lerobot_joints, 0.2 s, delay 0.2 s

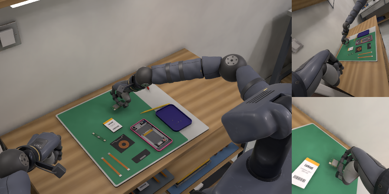R joints 100 14 -116 65 79 -43 58, 717 -41 829, 1 10 -99, 99 12 3, 4, tips 17 33 107, 18 59 108, 6 45 62, -10 43 56, -22 42 51. L joints 83 86 -65 107 123 -61 -33, 479 330 999, 17 -23 -96, -59 75 -29, 0, tips 21 -44 80, 17 -48 125, 6 -44 74, -10 -40 66, -22 -39 60. Torso joints 558. Base. Camera -167 533 1796, 59 -47 -66, -61 -79 2
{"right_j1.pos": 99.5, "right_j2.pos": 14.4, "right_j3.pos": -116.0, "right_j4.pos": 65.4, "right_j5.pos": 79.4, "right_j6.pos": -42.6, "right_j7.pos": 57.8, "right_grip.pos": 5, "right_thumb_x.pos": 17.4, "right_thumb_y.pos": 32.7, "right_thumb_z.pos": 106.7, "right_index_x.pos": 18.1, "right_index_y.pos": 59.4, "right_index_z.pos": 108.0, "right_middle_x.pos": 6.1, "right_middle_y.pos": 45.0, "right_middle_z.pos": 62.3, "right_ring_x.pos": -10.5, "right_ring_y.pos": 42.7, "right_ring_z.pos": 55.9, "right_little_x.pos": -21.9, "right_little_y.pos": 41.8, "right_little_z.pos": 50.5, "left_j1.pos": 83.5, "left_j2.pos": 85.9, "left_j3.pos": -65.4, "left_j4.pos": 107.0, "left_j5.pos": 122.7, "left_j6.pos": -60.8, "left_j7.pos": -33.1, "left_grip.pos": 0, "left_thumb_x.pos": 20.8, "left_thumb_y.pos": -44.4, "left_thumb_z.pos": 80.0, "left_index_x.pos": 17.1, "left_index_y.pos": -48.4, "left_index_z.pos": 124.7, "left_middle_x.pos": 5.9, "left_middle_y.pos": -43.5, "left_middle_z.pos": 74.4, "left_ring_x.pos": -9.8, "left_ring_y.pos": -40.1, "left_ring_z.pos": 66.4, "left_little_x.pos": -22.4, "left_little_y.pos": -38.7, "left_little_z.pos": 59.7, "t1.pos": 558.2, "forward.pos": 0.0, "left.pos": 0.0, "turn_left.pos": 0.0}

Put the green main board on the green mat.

{"right_j1.pos": 96.3, "right_j2.pos": 12.2, "right_j3.pos": -115.4, "right_j4.pos": 59.8, "right_j5.pos": 79.7, "right_j6.pos": -41.4, "right_j7.pos": 55.5, "right_grip.pos": 0, "right_thumb_x.pos": 17.6, "right_thumb_y.pos": 37.9, "right_thumb_z.pos": 104.2, "right_index_x.pos": 19.0, "right_index_y.pos": 54.3, "right_index_z.pos": 105.8, "right_middle_x.pos": 6.1, "right_middle_y.pos": 44.3, "right_middle_z.pos": 62.8, "right_ring_x.pos": -10.7, "right_ring_y.pos": 43.0, "right_ring_z.pos": 55.6, "right_little_x.pos": -21.5, "right_little_y.pos": 41.8, "right_little_z.pos": 50.5, "left_j1.pos": 83.4, "left_j2.pos": 86.0, "left_j3.pos": -65.4, "left_j4.pos": 107.0, "left_j5.pos": 122.8, "left_j6.pos": -60.8, "left_j7.pos": -33.2, "left_grip.pos": 0, "left_thumb_x.pos": 20.8, "left_thumb_y.pos": -44.5, "left_thumb_z.pos": 79.8, "left_index_x.pos": 17.0, "left_index_y.pos": -49.0, "left_index_z.pos": 124.7, "left_middle_x.pos": 5.8, "left_middle_y.pos": -43.3, "left_middle_z.pos": 73.9, "left_ring_x.pos": -9.8, "left_ring_y.pos": -40.3, "left_ring_z.pos": 66.4, "left_little_x.pos": -22.2, "left_little_y.pos": -38.6, "left_little_z.pos": 60.4, "t1.pos": 558.5, "forward.pos": 0.0, "left.pos": 0.0, "turn_left.pos": 0.0}
